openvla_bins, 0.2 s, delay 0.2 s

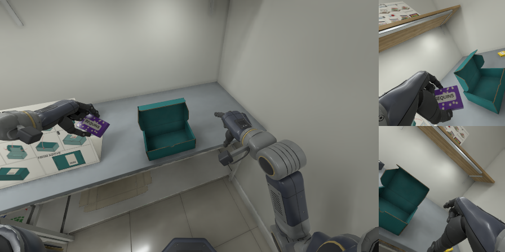R 115 11 513, -16 22 96, -25 -95 18, 72, tips 15 -12 123, 15 106 124, 6 43 74, -10 40 66, -22 39 59. L -325 -10 473, 23 37 90, -22 92 -32, 36, tips 15 -10 124, 15 -76 125, 6 -45 63, -10 -42 56, -22 -41 51. Base. Camera 1395, 0 -71 -71

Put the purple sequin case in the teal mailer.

128 128 128 128 128 128 191 128 128 128 128 128 128 128 128 128 128 128 128 128 128 128 160 138 146 116 117 104 54 128 128 128 128 128 128 128 128 128 128 128 128 128 128 128 128 128 128
